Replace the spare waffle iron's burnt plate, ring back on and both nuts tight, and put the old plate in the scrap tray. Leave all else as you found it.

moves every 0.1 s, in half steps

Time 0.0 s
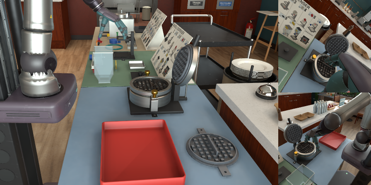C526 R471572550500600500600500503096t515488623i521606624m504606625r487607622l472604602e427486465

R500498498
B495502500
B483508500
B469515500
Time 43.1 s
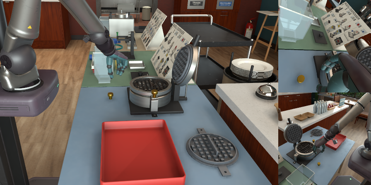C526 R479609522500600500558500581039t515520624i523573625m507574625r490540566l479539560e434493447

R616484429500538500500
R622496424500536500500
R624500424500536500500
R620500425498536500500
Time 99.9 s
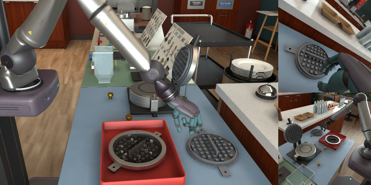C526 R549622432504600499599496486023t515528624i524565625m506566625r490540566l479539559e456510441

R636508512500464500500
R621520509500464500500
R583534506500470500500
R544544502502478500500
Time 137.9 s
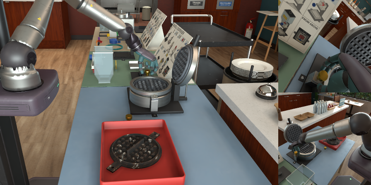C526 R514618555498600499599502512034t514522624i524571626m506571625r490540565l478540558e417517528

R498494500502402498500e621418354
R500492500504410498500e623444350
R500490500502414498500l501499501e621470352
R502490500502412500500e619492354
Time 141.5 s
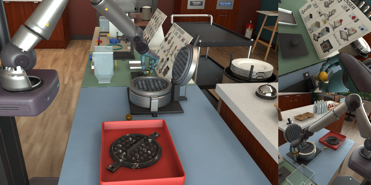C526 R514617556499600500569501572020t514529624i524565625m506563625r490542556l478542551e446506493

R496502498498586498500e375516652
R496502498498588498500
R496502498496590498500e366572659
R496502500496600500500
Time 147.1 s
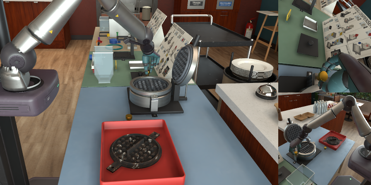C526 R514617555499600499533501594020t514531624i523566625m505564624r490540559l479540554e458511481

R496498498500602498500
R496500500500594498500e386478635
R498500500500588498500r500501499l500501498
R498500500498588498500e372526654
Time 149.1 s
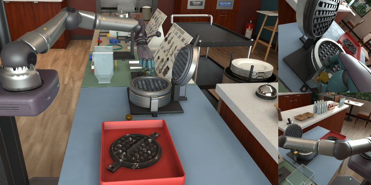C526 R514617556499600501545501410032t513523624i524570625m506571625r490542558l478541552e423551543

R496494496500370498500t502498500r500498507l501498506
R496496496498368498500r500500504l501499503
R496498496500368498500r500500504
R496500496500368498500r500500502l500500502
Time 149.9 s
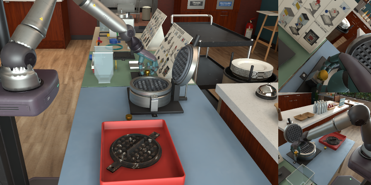C526 R514618555498600499594502535033t515523624i524570625m506571625r490541565l478539559e424511520

R500490502504410498500r500499501e625454350
R502490502502412498500l501500501e621478352
R502488502502408498500e619502356
R502488502504402500500e614524367
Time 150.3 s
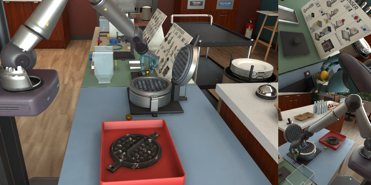C526 R514618555500600497562502578033t515523624i524570625m506571625r490540566l479539560e445506495

R502490500504392502500e608544384
R504490500506382501500e600564410
R504492500506374501500
R504494498504370502500
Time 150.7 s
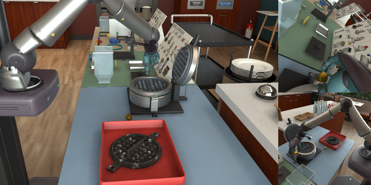C526 R514617556500600499496501600033t515523624i524570625m506571625r490540566l479539560e463515479

R502496496502368500500
R502496496502368500500
R502498496502368502500
R500498496500370502500
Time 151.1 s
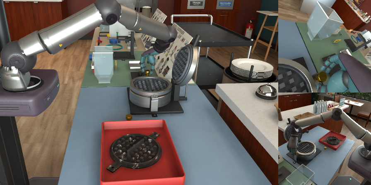C526 R515617556501600500425501567033t515523624i524570625m506571625r490540566l479539560e474534484

R499498494498390502500t500505500i500497500m500495500
R497498494498426502500
R497498494498462502500i500497500m500495500
Rt500504500i500497500m500495500
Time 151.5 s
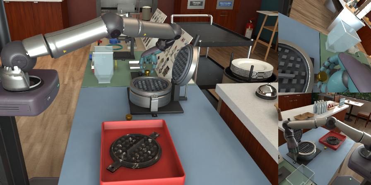C526 R515617556500600500405500530025t515527624i524568625m506566625r490540566l479539560e475549496

Rt500504500i500496500m500501500
Rt500501500m500501500
Rt500504499i499499500m500497499l500500499
Rt501510497i499496499m500492498r500500497l500500497
R498498496500524500500t502514496i499494498m500490497
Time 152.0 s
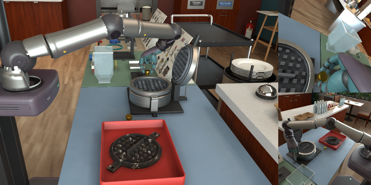C526 R515617556500600500404500529023t515529624i524567625m506566625r490540566l479539559e475550497

R498498496500566500500t502515495i499493497m500490496r500500497l501500497
R498498496500602500500t501513496i499494498m499492497r500500497l501501498
R498496496500622500500t501514496m499491497l501501498e476380410
R498496498500630500500t502516495i499492498m499490496r500500497l500500498
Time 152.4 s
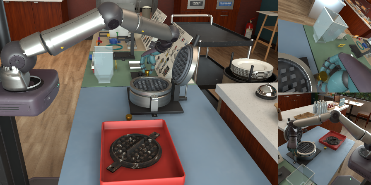C526 R515617556500600499423500564021t515530624i524566625m506565625r491540562l479540556e475535485

R498496498500632498500t502517494m500490496r500500497l500500498
R496498498502632498500t501514496i499494499m500492497l500500498
R496498498502632498500t501512497i499496499m500494498r499501497l500500498
R496498496500626498500t501515496i499495499m500494498l500501498
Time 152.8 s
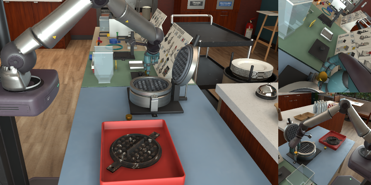C526 R514617556499600499503501600020t515529624i524565625m506564625r490540558l479540553e464516478

R496500498500618498500t502517495m500492497
R498500498500608498500t503518494i498493498m500491496r500501499l500501499
R498500498500598498500l500501499
R498500498500590498500r500502499e386488637
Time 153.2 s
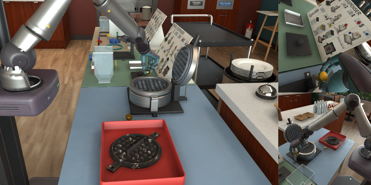C526 R514617556499600499560501580020t514530624i524565625m506564625r490541557l478541551e448506492

R498502498498586498500m500491497e379510646
R498502498498588500500
R498502500498590498500e364566661
R498502500496594498500
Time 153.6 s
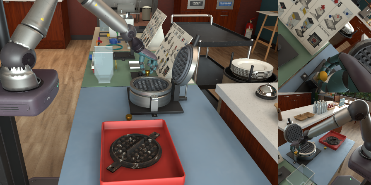C526 R514617556498600501595501532020t516530624i523566625m506564625r490543556l478542551e426510517

R498502500496606498500
R498500500496618498500
R498500502496626498500
R498500502496630498500
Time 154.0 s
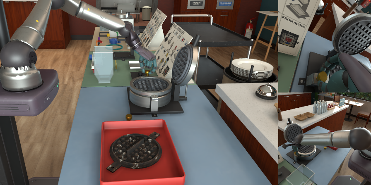C526 R514617556499600501593502464020t516529624i523565625m506563625r490543556l478542551e409532539

R500500502496630498500
R500500500496630500500
R500500500496630502500
R498500498496622502500t502513497i500496499m500494498
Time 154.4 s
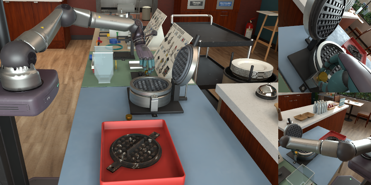C526 R514617556500600502549501413020t514529624i523565624m506564625r490543556l478542551e421550544

R498500498496588502500t501504499i500499499m500498499
R498500496496542502500t501498500i500501500m500501500
R496500498498474502500t502497500i500504500m500503500e471500511
R496500498500418502500t502496500i500505501m500504500
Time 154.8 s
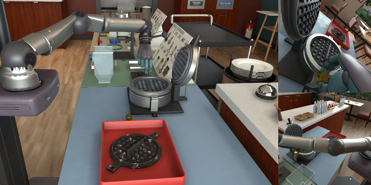C526 R515617556500600500509500400025t513526624i523566624m506566625r490543556l478542551e432555541

R494498501500382500500i500502500
R494498497498370500500m500503500
R494498497498368500500t501499500i500501500r500498503l500499501e399418495
R494498497498368498500m500502500r500498507l501498505
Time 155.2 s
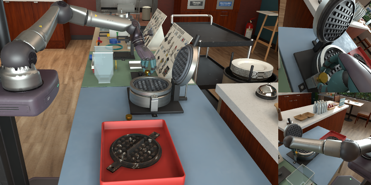C526 R515617556499600501573501431030t514524624i523568624m506570625r490542557l478542551e412543543

R494498499500368498500i500502501r500499505l500498504
R496500496500370498500r500500503l501499506
R496500498500380498500r500500502l500499504
R496498498500392498500t500499501l501499504
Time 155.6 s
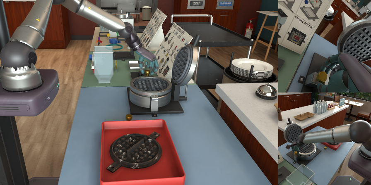C526 R514618555498600500600502501032t515524624i523570625m506571625r490541562l479539558e415520531

R496496502500402498500r500500502l500500502
R498492504502408498500r500500502e627432350
R500490504502412498500r500500502e623458352
R500490502504410498500e617482359
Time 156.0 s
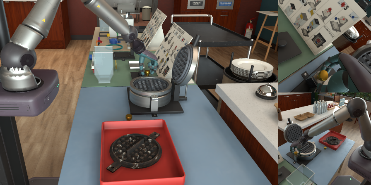C526 R514618555499600499587502549033t514523625i523570625m506571625r490541565l478539560e436507506

R500490502504404500500e616506363
R502490502504398500500e611526373
R502490502504390500500
R504490502504380500500
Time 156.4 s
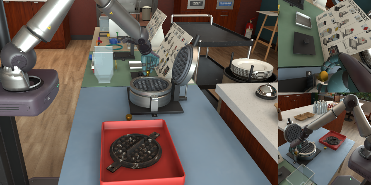C526 R514618555499600498547502588033t514523625i523570625m506571625r490541566l478539560e455509485

R504492500504372500500
R504494498504368502500
R502496496502368502500
R502498496502368502500
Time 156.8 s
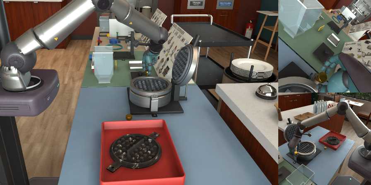C526 R514617556500600499463501593033t514523625i523570625m506571625r490541566l479539560e469524480

R500498496502368502500
R500500496500368502500t501504500i500497500m500498500
R499498494500396502500t501506500i500495500m500495500
R497498494498434502500t500506500i500495500
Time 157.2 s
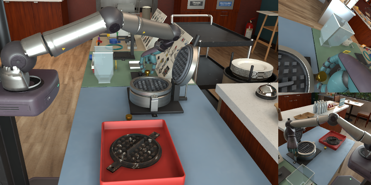C526 R515617557500600500409500542028t515526625i523568626m506569625r490541566l479539560e475545493

R497498494498468500500t500506500i500499500m500495500
Rt500505500m500495500
R498498496500496500500t500502499i500497499m500499500
Rt501509497i499493498m500496498r500500499l500500499
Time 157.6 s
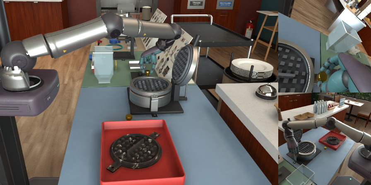C526 R515617556500600500404500529023t515529625i524567626m506566626r490541566l479539560e475549497

Rt501517494i499489497m500493496r500500497l501500497
Rt501516495i499491498m500493497
R500498496500532500500t501514496i499492498m500494498r500500497
R498498498500574500500r500500497l501500498e498424438
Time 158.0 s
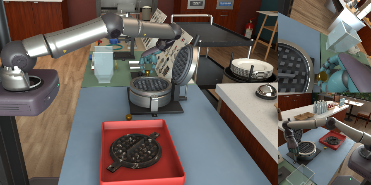C526 R515617556500600500406500533020t515530624i524566625m506565625r490541562l479539557e475548496

R498498496500610500500l500500498
R498498496500626500500t502515495i499491498m500493497r500500497l500500498
R498498496500630500500t502516495l500500498
R498498498500630498500r500501497l500501498
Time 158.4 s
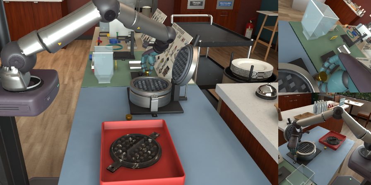C526 R515617556499600499450500586020t515530624i524565625m506565625r490541559l479539554e472528481

R498498498500630498500t503518494i498491497m500492497l500501498
R498498498500630498500t503520493l500501498e421408511
R498498498500624498500r499501498
R496500498500616498500l500501499
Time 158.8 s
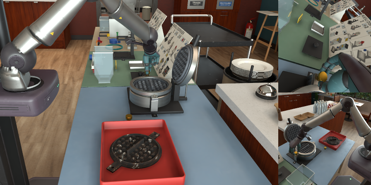C526 R514617556499600499516501599020t514530624i524564625m507564624r490541557l479541552e459512481

R496500498500606498500
R498500498500596498500
R498502498498588498500e388492637
R498502500498586498500e381516646
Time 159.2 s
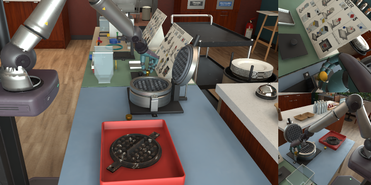C526 R514617556499600500572501569020t514531624i524565625m507565624r490542556l478541551e441505499

R498502500498588498500t504519494i498490497r500501500
R498502500498590498500
R498502500496596498500e366606659
R498500500496608498500
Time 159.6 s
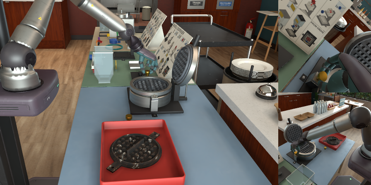C526 R514617556498600501599501514020t516530624i524565625m507564624r490543556l478541551e419515525

R498500502496620498500
R498500502494628499500
R500500502494630499500
R500502502494630501500
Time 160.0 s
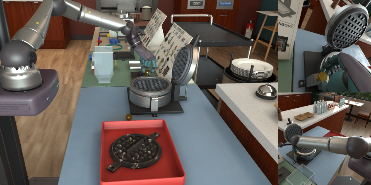C526 R514617556499600502587501452020t515529624i524564625m507564624r490543556l478541551e409540543

R500502500496630500500
R500502500496630500500
R498500498496616500500t503512497i499495499m500496499
R498500498496580502500t501502500i500499500m500499500
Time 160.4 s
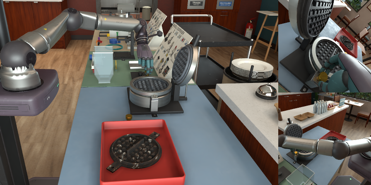C526 R514617556501600501519501402020t513530624i524564625m507565625r490543556l478541551e428554542

R498500496498528502500t501498500i500502500m500501500e541528490
R498502498498460502500t502496500i500504500m500503500
R496502498498408502500t502496500i500505500m500504500
R492498499498378500500i500503500
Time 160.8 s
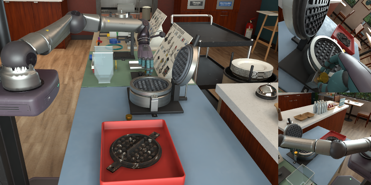C526 R515617556500600501518501402027t514526624i524567625m507567625r490543556l478541551e426554543

R492496497498370500500t500497500r500499502l500499501
R494498497498368500500t501498500i500501500m500501500r500498504l500499504
R496500498498368500500t501499500m500501500r500499503l500499503
R496500498500366498500i500501500r500499506l501498503
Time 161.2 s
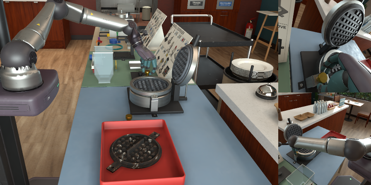C526 R515617556499600501587502450032t515523624i524570625m507570625r490541559l478540554e409538542

R496500498500372498500i500501500m500501500l501498503
R494500499500384498500r500499505l501499503
R496498500500394498500r500500502
R496494502502402498500r500500502l501500502e623406354
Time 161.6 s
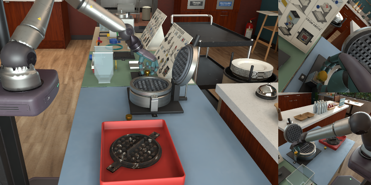C526 R514618555498600499598502519033t515523624i524570625m507571625r490540565l479539558e421514524

R498492502502406498500
R500490502502410498500l500500501e625462350
R500490504502408498500e619488356
R500490504504402498500e614512367
